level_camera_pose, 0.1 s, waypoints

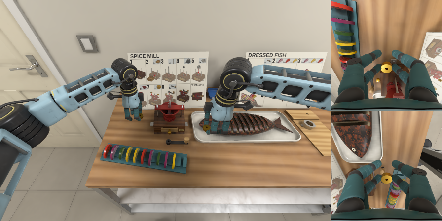R 174 399 299, 0 100 2, 0 2 -100, 20, tips 19 -18 131, 19 18 131, -19 19 131, -19 -19 132. L -137 449 402, 0 100 0, 0 0 100, 21, tips 18 18 131, 19 -19 131, -19 -19 131, -19 19 131. Base. Head 0 46. Camera 554, 0 72 69, 100 0 0
R543600325500600502500502400020t500500500i500500500m500500500r500500500 L466612351500600500500500600021t500500500i500500500m500500500r500500500 B500500500 E500500

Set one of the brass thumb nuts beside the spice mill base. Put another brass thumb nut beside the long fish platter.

R546608321500600500500500400021i500501500m500495499r500506499 L466622351500600500500500600021m500507498r500493498 E499500
